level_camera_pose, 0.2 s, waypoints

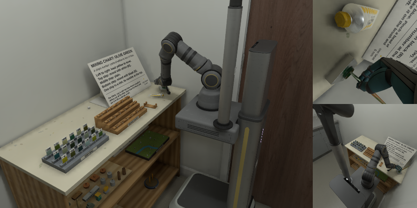R 23 677 1622, 44 31 84, -90 14 41, 4, tips 13 30 105, 17 46 106, 4 48 105. Base. Camera 1535, -1 46 89, 100 3 0
R506669656544531584410514541004t500500500i500500500m500500500 B500500500

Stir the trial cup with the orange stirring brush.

R507669657544531585410514541000t501508498i500493497m500498499
